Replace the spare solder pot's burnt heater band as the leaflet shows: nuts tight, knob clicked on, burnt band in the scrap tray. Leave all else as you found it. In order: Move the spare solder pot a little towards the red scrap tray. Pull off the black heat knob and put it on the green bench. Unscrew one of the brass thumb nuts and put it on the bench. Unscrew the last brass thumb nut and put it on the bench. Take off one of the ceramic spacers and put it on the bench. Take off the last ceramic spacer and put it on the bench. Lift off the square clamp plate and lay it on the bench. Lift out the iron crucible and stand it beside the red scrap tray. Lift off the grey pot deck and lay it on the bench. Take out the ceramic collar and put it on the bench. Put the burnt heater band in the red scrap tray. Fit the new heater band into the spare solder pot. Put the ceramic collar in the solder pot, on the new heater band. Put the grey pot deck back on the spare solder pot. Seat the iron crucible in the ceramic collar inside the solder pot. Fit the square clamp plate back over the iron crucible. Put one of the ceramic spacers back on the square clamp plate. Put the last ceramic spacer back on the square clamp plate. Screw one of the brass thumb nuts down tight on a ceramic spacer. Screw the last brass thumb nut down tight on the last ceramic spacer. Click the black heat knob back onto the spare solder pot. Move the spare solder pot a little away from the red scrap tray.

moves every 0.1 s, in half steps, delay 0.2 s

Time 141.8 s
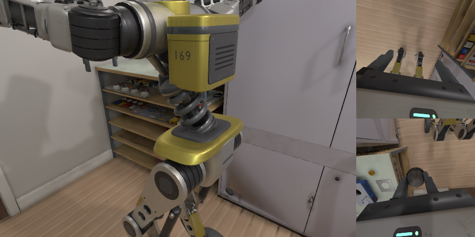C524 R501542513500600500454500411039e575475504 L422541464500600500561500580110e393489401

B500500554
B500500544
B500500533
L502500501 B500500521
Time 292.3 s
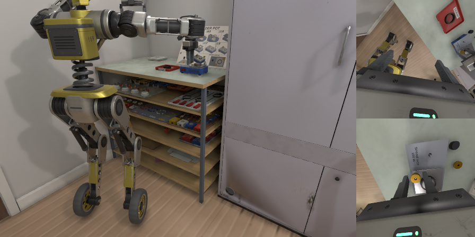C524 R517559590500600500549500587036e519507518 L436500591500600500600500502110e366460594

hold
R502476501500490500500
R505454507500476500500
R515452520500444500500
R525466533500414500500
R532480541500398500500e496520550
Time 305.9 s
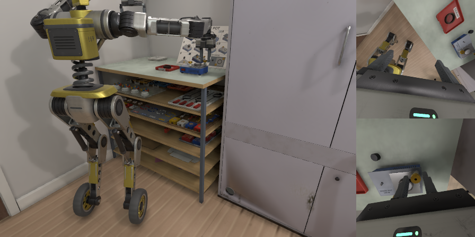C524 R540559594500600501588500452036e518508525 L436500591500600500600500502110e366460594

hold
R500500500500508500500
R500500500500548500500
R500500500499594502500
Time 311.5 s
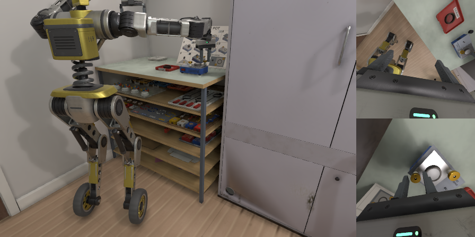C524 R540559594500600500410500457036e518509525 L436500591500600500600500502110e366460594

R500500500501378498500
R500500500500378500500
R502500501500380500500
R502500501500380500500
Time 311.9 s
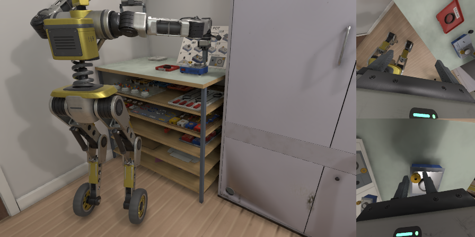C524 R540559594500600500476500403036e518509525 L436500591500600500600500502110e366460594

R500500500500378500500
R500500500500378500500
R500500500500386500500
R500500500500428500500
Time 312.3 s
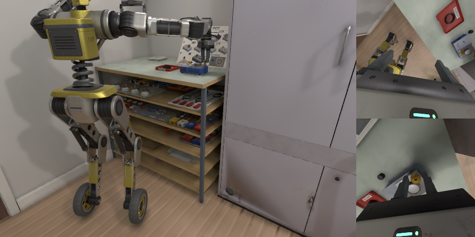C524 R540559594500600500560500420036e518509525 L436500591500600500600500502110e366460594

hold
R500500500500496500500
hold
hold
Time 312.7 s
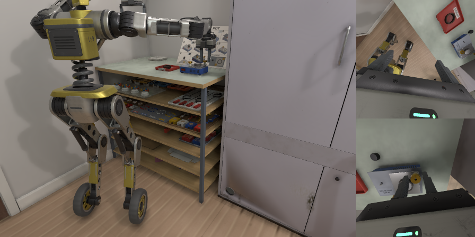C524 R540559594500600500588500453036e518509525 L436500591500600500600500502110e366460594

R500500500500502500464
hold
hold
hold
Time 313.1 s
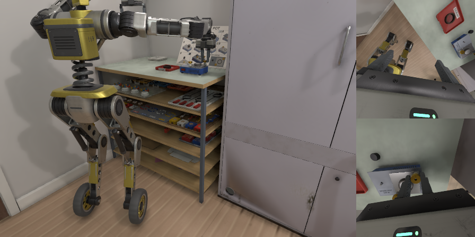C524 R540559594500600500588500453024e518509525 L436500591500600500600500502110e366460594

R500500500500508500500
R500500500500548500500e501492498
R500500500500594500500
R500500500500616500500
R500500500500620500500
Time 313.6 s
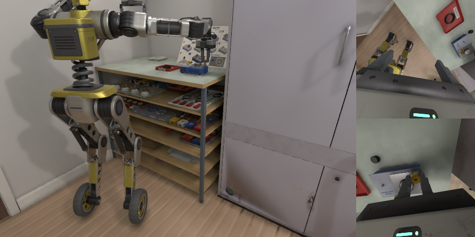C524 R540559594500600500581500441024e518508525 L436500591500600500600500502110e366460594

R499500502500620500500
R499500502500622500500
R499500502499622502500
R499500502499620502500
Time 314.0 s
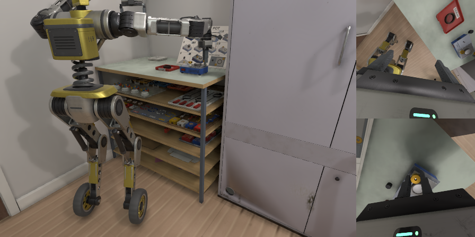C524 R540559594500600501507501400024e518508525 L436500591500600500600500502110e366460594

R499500502500620500500
R499500502500622500500
R499500502500622500500
R500500503500620500500
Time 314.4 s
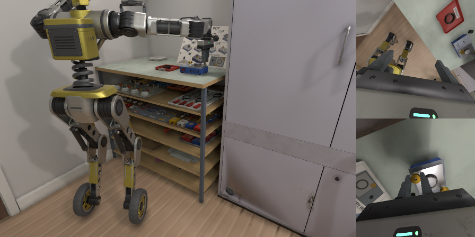C524 R540559593500600500436500424024e518508525 L436500591500600500600500502110e366460594

R500500503499620502500
R500500503500622500500
R500500503500622500500
R500500503500622500500
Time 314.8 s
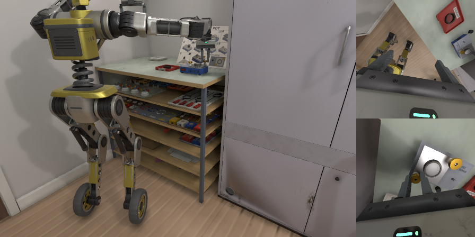C524 R540559593500600500400500501024e518509525 L436500591500600500600500502110e366460594

R500500503500622500500
R500500503500620500500
R502500501500620500500e502492501
R502500501500622500500
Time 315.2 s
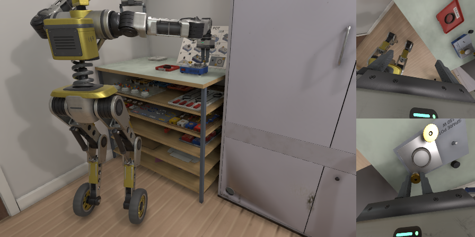C524 R540559593500600500447500585024e518509525 L436500591500600500600500502110e366460594

R502500501500622500500
R502500501500622500500
R502500501500622500500
R502500501500622500500
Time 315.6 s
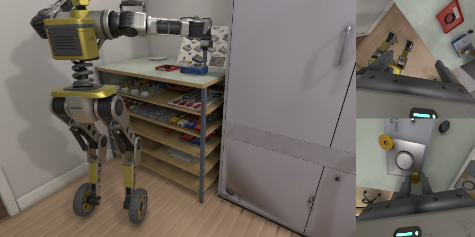C524 R540559594500600500532500595024e518508525 L436500591500600500600500502110e366460594

R502500501500620500500
R500500500500612500500
R500500500500572500500
R500500500500528500500
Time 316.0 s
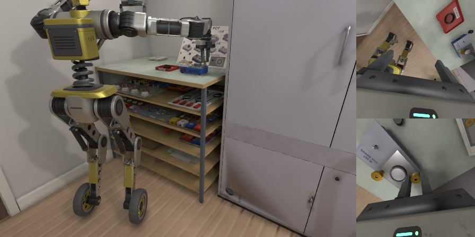C524 R540559594500600500594500535024e518509525 L436500591500600500600500502110e366460594

hold
hold
R500500500500500500512
hold
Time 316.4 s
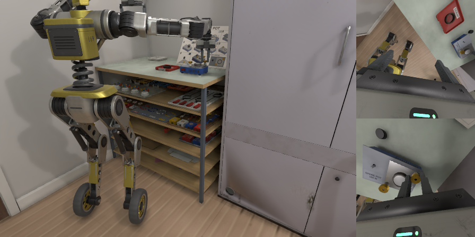C524 R540559594500600500600500503024e518509525 L436500591500600500600500502110e366460594

hold
hold
R500500500500492500500
R500500500500450500500
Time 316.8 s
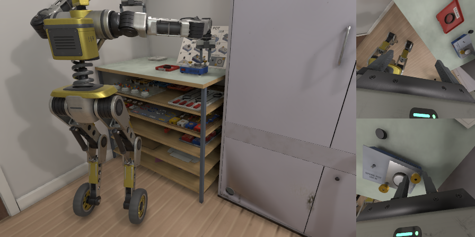C524 R540559594500600500600500503036e518509525 L436500591500600500600500502110e366460594

R500500500500406500500
R500500500500384500500
R500500500500380500500
R500500500500380500500
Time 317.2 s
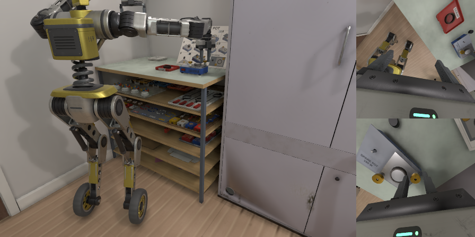C524 R540559594500600500588500547036e518509525 L436500591500600500600500502110e366460594

R500500500500380500500
R500500500500378500500
R500500500501378498500
R500500500501380498500
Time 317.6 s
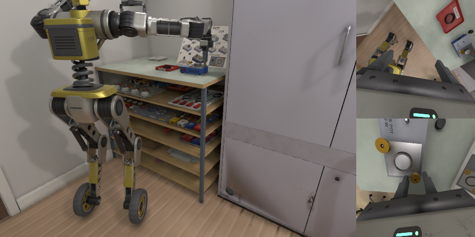C524 R540559594500600500520500598036e518509525 L436500591500600500600500502110e366460594

R501500498500380500500
R500500500500378500500
R500500500500378500500
R500500500500380500500
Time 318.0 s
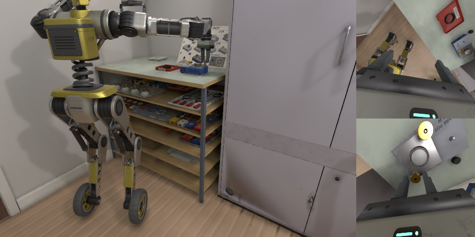C524 R540559594500600500437500577036e518509525 L436500591500600500600500502110e366460594

R500500500500380500500
R500500500501378498500
R500500500501378498500
R500500500500380500500
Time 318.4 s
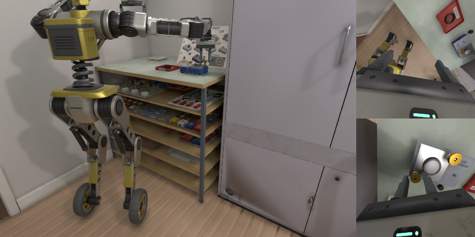C524 R540559594500600500400500500036e518509525 L436500591500600500600500502110e366460594

R500500500500380500500
R500500500500380500500e501492498
R500500500500378500500
R500498500500378500500
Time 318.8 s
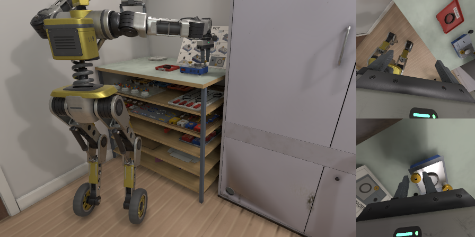C524 R540559594500600500437501423036e518509525 L436500591500600500600500502110e366460594

R500500500500380500500
R500500500500380500500
R500500500500380500500
R500500500500378500500
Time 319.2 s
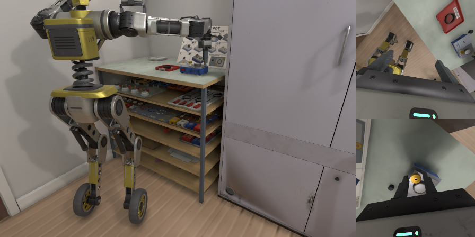C524 R540559594500600501520500402036e518508525 L436500591500600500600500502110e366460594

R500500500500386500500
R500500500500428500500
hold
R500500500500496500500
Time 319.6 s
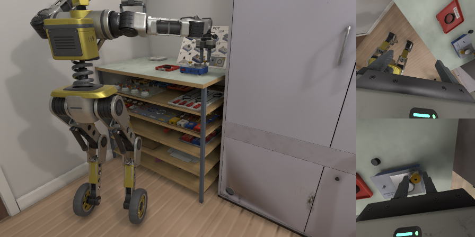C524 R540559594500600500586501448036e518508525 L436500591500600500600500502110e366460594

hold
hold
R500500500500500500464
hold
hold
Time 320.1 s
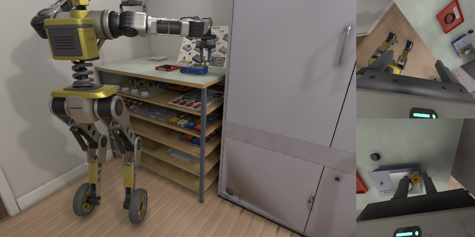C524 R540559594500600500588501452036e518508525 L436500591500600500600500502110e366460594

hold
R500500500500508500500
R500500500500550500500
R500500500500594500500
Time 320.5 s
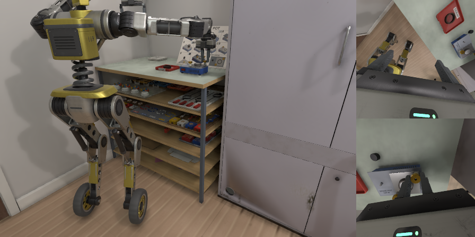C524 R540559594500600500588501452024e518508525 L436500591500600500600500502110e366460594

R500500500500616500500
R500500500500620500500
R499500502500622500500
R499500502499622502500
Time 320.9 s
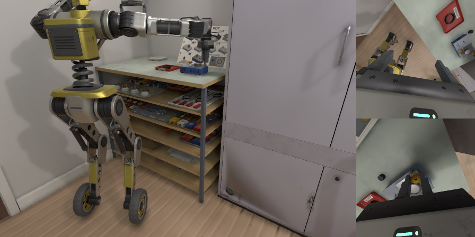C524 R540559594500600501549501413024e518508525 L436500591500600500600500502110e366460594

R499500502499620502500
R499500502499620502500
R499500502500622500500
R499500502500622500500
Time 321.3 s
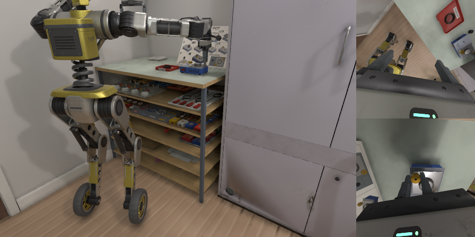C524 R540559594500600500454500411024e518509525 L436500591500600500600500502110e366460594

R499500502500622500500e502492501
R499500502499622502500
R500500503499620502500
R500500503500620500500
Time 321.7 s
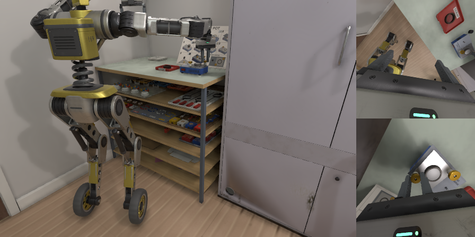C524 R540559593500600500402500481024e518508525 L436500591500600500600500502110e366460594

R500500503500622500500
R500500503500622500500
R500500503500622500500
R500500503500622500500
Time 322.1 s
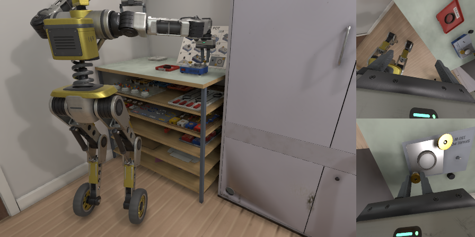C524 R540559593500600500423500563024e518508525 L436500591500600500600500502110e366460594

R502500501500622500500
R502500501500620500500
R502500501500620500500
R502500501500622500500
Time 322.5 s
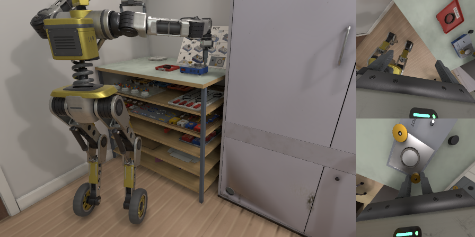C524 R540559594500600500500500600024e518509525 L436500591500600500600500502110e366460594

R502500501500622500500
R502500501500622500500
R500500500500622500500
R500500500500614500500
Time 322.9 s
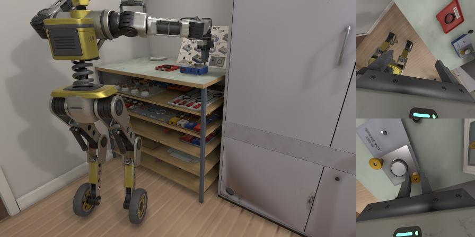C524 R540559594500600500577500563024e518509525 L436500591500600500600500502110e366460594

R500500500500572500500
R500500500500528500500
hold
hold
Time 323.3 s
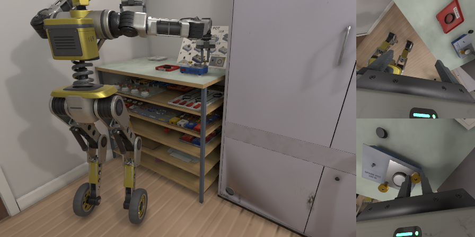C524 R540559594500600500600500504024e518509525 L436500591500600500600500502110e366460594

R500500500500500500512
hold
hold
hold
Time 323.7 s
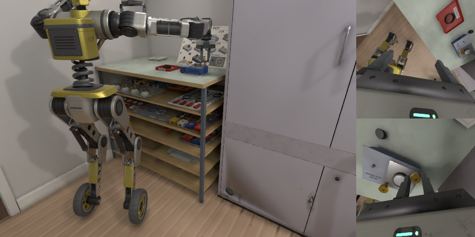C524 R540559594500600500600500503029e518509525 L436500591500600500600500502110e366460594

R500500500500492500500
R500500500500454500500
R500500500500410500500
R500500500500388500500
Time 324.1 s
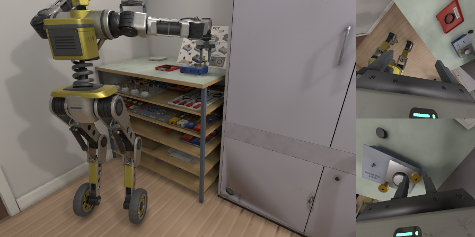C524 R540559594500600500600500509036e518509525 L436500591500600500600500502110e366460594

R500500500500386500500
R500500500500386500500
R500500500500384500500
R500500500500384500500
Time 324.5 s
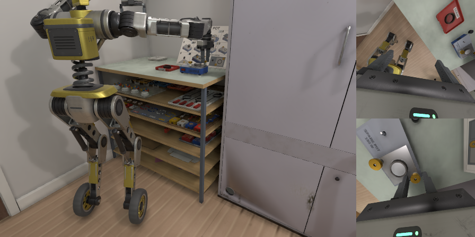C524 R540559594500600500564500577036e518509525 L436500591500600500600500502110e366460594

R500500500501384498500
R500500500501384498500
R500500500500384500500e501490498
R500500500500384500500
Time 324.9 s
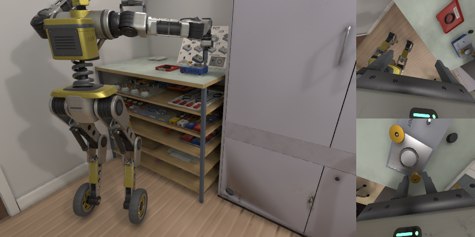C524 R540559594500600500495500600036e518509525 L436500591500600500600500502110e366460594

R502498501501384498500
R500500500500384500500
R500500500500384500500
R500500500500384500500
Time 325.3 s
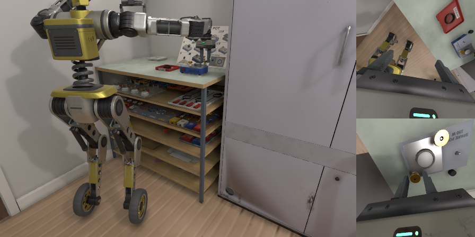C524 R540559594500600500415500553036e518508525 L436500591500600500600500502110e366461594

R500500500501384498500
R500500500500386500500
R500500500500386500500
R500500500500384500500
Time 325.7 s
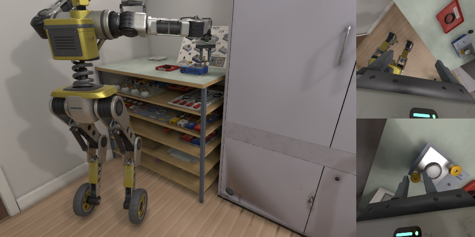C524 R540559594500600500404500472036e518508525 L436500591500600500600500502110e366461594

R500500500500384500500
R500500500500384500500
R500502500500384500500
R500500500500384500500
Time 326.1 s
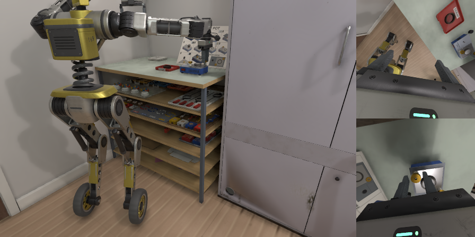C524 R540559594500600500457500409036e518508525 L436500591500600500600500502110e366461594

R500500500500384500500
R500500500500384500500
R500500500500392500500
R500500500500432500500
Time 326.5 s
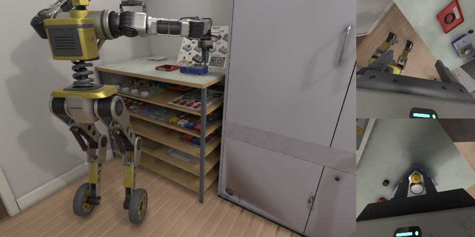C524 R540559594500600500530500405036e518509525 L436500591500600500600500502110e366461594

R500500500500474500500
hold
hold
R500500500500502500464
